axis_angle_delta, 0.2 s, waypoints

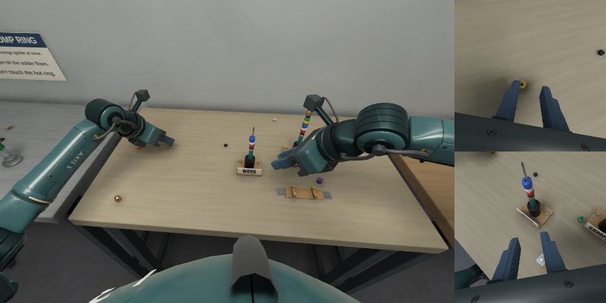R 440 -92 121, 37 50 -78, 79 -61 -1, 30. L 566 243 50, 54 -31 -78, -50 -86 -1, 30. Base. Head 5 45. Camera 110 7 473, 70 6 -71, 9 -100 0

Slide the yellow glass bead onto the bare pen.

right position: 0.0 0.0 0.0
left position: 0.4 1.5 -0.5; rotation: 0.00 0.00 1.00 2.0
base: 0.0 0.0 0.0
